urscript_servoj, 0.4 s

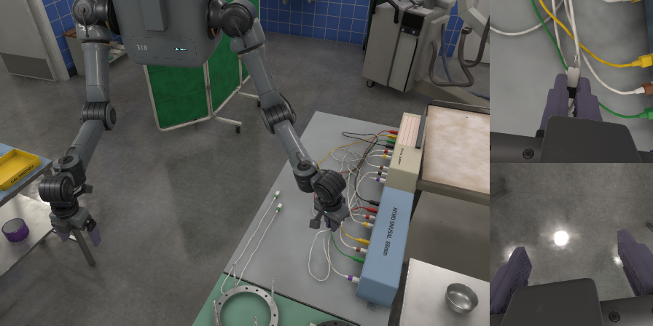R joints 29 -5 -10 67 3 -96 8, 585 -149 101, 0 0 -100, 0 -100 0, 94. L joints 9 22 19 75 30 -100 87, 385 596 75, -19 15 -97, 63 78 0, 11. Torso joints 591. Base. Camera 1197 501 996, -75 -16 -65, -19 98 -3
servoj([0.4975, -0.0851, -0.1684, 1.1731, 0.0564, -1.6773, 0.1325]) # right
rq_move(0) # right
servoj([0.1648, 0.3904, 0.3356, 1.3131, 0.5177, -1.7462, 1.5136]) # left
rq_move(224) # left
set_torso([0.591])
set_base([0.000, 0.000, 0.0000])

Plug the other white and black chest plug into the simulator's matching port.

servoj([0.2139, 0.3933, 0.3177, 1.2640, 0.3904, -1.6579, 1.3568]) # left
rq_move(254) # left
set_base([0.000, 0.000, 0.0001])
